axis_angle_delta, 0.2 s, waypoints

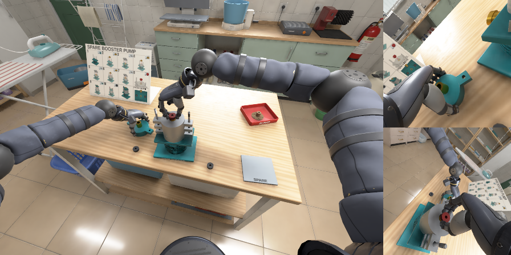R 539 17 209, 0 0 -100, 34 94 0, 18, tips 15 30 124, 24 62 126, 6 64 125, -10 43 56, -22 42 51. L 666 192 21, 0 0 -100, -83 56 0, 83, tips 15 0 124, 21 -97 125, 4 -98 125, -12 -94 122, -28 -93 108. Base. Head -6 48. Camera 129 -9 586, 67 -7 -74, -11 -99 0

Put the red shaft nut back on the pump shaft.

right position: 0.0 -0.2 -0.2; rotation: 0.00 0.00 -1.00 19.5; gripper: 0.4; thumb: 0.3 2.1 -0.7; index: -0.2 -1.2 -0.4; middle: 0.0 -1.0 -0.4; ring: 0.0 0.0 0.0; little: 0.1 0.0 0.1
left position: -0.1 -0.1 -0.1; rotation: 0.06 -0.90 0.43 0.3; gripper: 6.8; thumb: 0.0 -2.0 0.0; index: -0.1 1.0 0.1; middle: 0.0 0.5 0.0; ring: 0.0 0.2 0.0; little: 0.0 0.0 0.0
base: 0.0 0.0 0.0
head: 0.8 -0.2
